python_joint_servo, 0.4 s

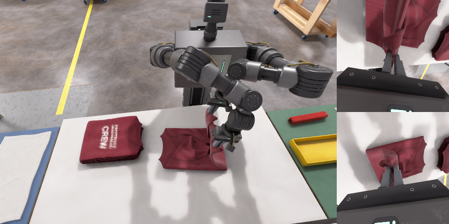R joints 122 -19 -124 76 -69 40 -3, 511 20 224, 0 -24 -97, 1 -97 24, 8. L joints 111 9 -89 139 -67 7 44, 314 17 223, 0 -24 -97, 1 -97 24, 8. Torso joints 721. Base. Camera 887 -177 956, -61 -4 -79, -2 100 -3
right.servo_j([2.127, -0.331, -2.172, 1.326, -1.208, 0.706, -0.045])
right.gripper.move(0.008)
left.servo_j([1.929, 0.161, -1.551, 2.421, -1.168, 0.125, 0.771])
left.gripper.move(0.008)
torso.move(0.721)
base.move(0.000, 0.000, 0.000)

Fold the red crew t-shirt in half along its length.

right.servo_j([2.128, -0.338, -2.174, 1.321, -1.205, 0.706, -0.055])
right.gripper.move(0.004)
left.servo_j([1.932, 0.164, -1.549, 2.431, -1.168, 0.120, 0.784])
left.gripper.move(0.005)
